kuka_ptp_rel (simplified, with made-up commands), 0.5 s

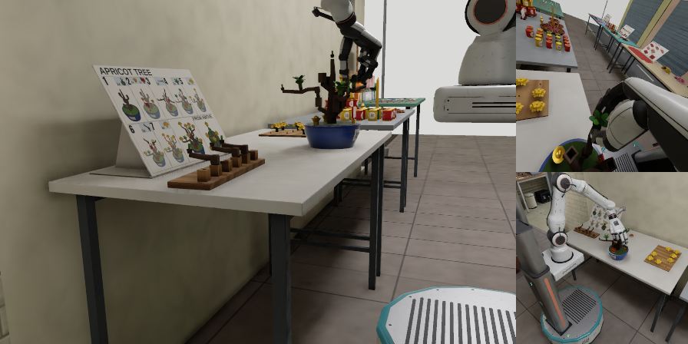R joints 17 12 119 -68 75 121, 460 -292 971, 15 -17 -97, -62 -78 4, 44, tips 22 33 176, 34 99 178, 8 98 178, -15 61 79, -31 59 72. Torso joints 526. Base. Camera 152 1264 945, 39 -90 -19, -92 -40 -2

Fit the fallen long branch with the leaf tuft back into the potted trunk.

PTP_REL {A1 0.92, A2 0.58, A3 0.63, A4 1.31, A5 -2.64, A6 0.92}
GRIP(29.6)
